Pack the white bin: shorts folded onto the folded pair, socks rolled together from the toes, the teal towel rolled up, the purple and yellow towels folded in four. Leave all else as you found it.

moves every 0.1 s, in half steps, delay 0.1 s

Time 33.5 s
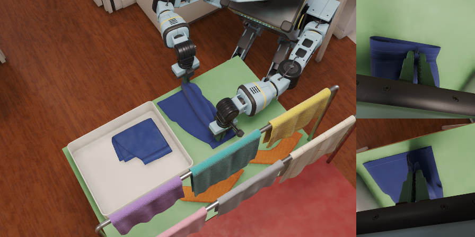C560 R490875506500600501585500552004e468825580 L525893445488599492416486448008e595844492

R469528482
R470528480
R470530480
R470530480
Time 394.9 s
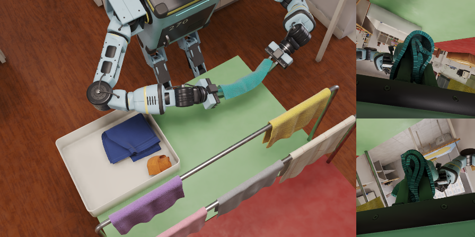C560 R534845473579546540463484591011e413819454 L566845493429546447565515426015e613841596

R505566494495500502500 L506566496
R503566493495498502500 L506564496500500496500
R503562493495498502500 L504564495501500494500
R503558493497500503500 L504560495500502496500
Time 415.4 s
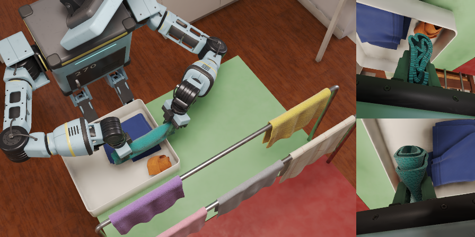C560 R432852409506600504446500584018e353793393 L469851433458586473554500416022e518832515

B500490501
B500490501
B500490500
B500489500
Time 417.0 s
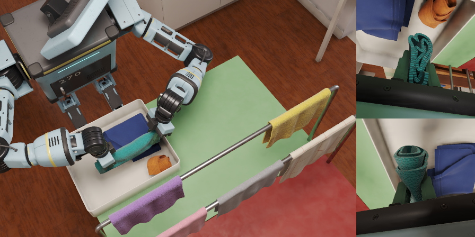C560 R418852400506600504446500584018e339793384 L455851424458587473554500416022e504832506

B500495500
B500496500
B500497500
B500497500
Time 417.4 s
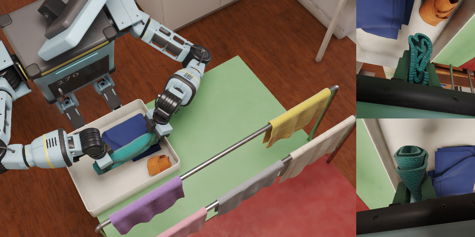C560 R417852399506600504446500584018e337793383 L453851423458587473554500416022e502832505

hold
hold
hold
hold
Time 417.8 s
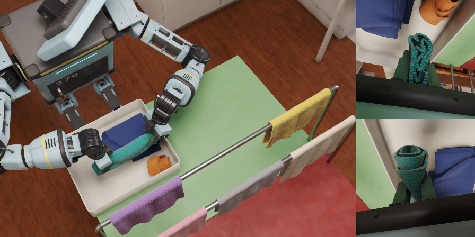C560 R416852399506600504446500584018e337793383 L453851423458587473554500416022e501832505

R500500500 L500500500
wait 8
R500500500 L500500500
hold
hold
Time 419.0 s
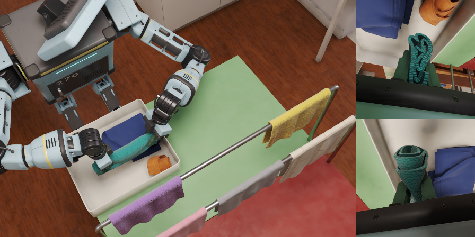C560 R416852399505600504446500584018e337793383 L453851423458587473554500416022e501832505

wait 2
R499500497 L499500497
R492502488501500498500 L494502489501500498500
R484506477 L486506476502502496500
R476514465502502496500 L477516463504502495500
R472524455502504495500 L472524455504502495500
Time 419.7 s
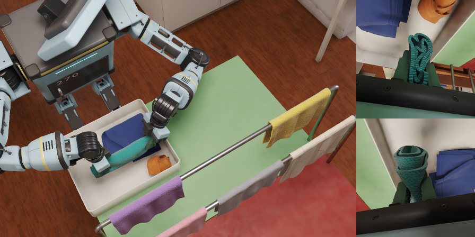C560 R414853396507600504446500584018e334794382 L451853419459587474553500415022e500832501

R472532455502502495500 L472532455503502493500
R474538460502502495500 L473540457503502493506
R480546467502502495500 L479546464502500495500
R484554473 L483552470502500495500
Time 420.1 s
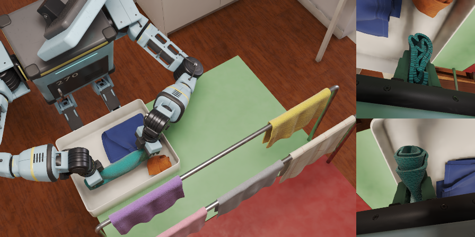C560 R408861386511599507448500585018e326798382 L445860409463590478552500415021e493833491

R486558478502500496506 L486558476502500495500
R490558482 L489560482502500495500
R494548489501500498500 L492550488
R496534494499500497500 L495534491501500498500
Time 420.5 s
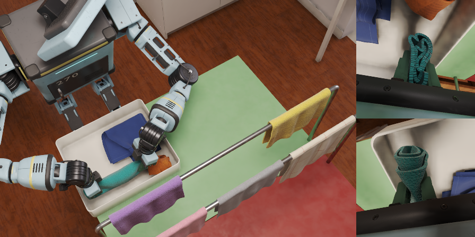C560 R405874382512599508448499585018e322805382 L442873404466592480552500415021e488837486

R499518497 L500516496
hold
R500500500
hold
hold
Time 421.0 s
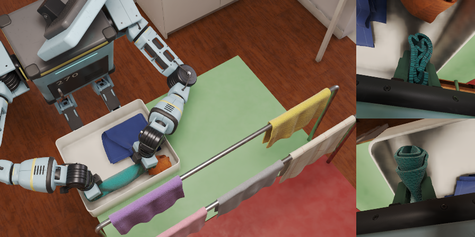C560 R405877381513599508448500585018e322808382 L442876403466592480552500415021e487838485

R500508500 L499510502
R500518500 L500520500
R500530500e506508501 L500532500
R501538498 L500538500
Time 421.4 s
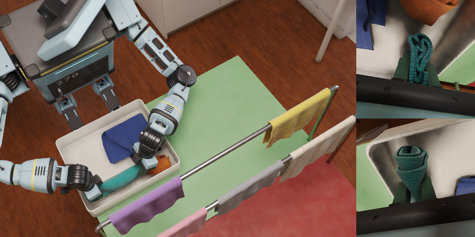C560 R405880381513599508448500585018e322809382 L442879403466592480552500415021e486839486

R501542498 L500542500
R503540499 L500542500
R500534500500500500500 L500534500499500497500
R500524500 L500524500
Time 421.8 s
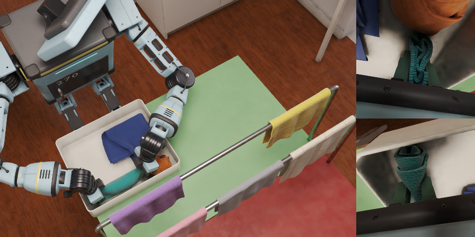C560 R405889381513599508448500585018e324812383 L442889403466592480552500415021e485842487

R500512500 L500512500
hold
hold
hold
R500500500500500500512 L501502503502500501512
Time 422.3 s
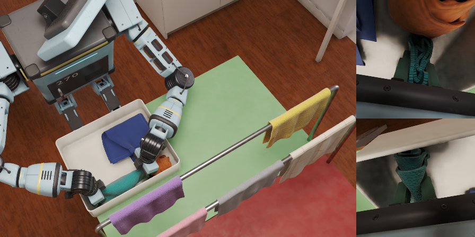C560 R405891381513599508448500585018e324814383 L442891403467592479552500415021e484843487

R499502502501500498524 L501504503501500503523
R498504504 L498504504
R498504504500500500519 L497504503500502500518
R498504504 L497502503
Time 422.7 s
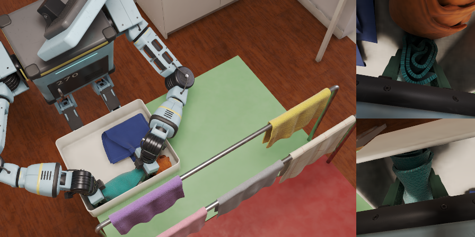C560 R405892382514599509448500585049e324814383 L441891404466592480552501415051e484844488

R498504504500500500512 L498504504500500500511
R497504503 L498504504
R497504503500500500512 L498504504500500500512
R498504504 L498502504
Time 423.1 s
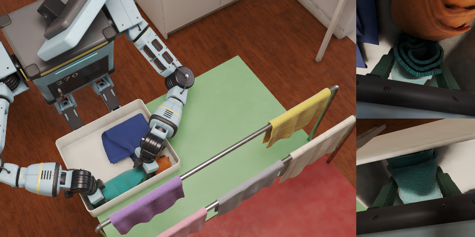C560 R405893382514599508448500585073e323815383 L441892404466592480552500414073e484844488

L498504504
R499502502
hold
hold
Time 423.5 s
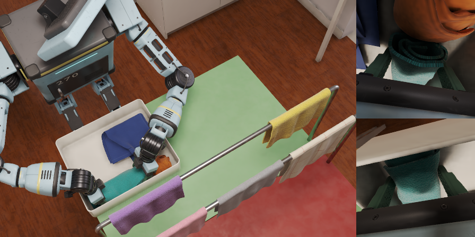C560 R404893383514599508448500585078e323815383 L441893405466592480552500414078e484845489

hold
R500488500 L502488501
R498476499 L507476503
R496462498 L512464508
R496454498 L516456509
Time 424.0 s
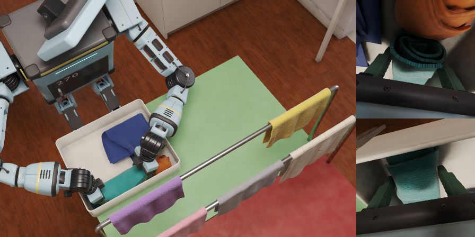C560 R404891383514599508448500585078e322814383 L441890405466592480552500414078e485844489

R498450499 L516450509500498500500
R497452501 L516452509
R499452502499500502500 L516452509501500498500
R498450504498500504500e502468496 L515450511502500496500
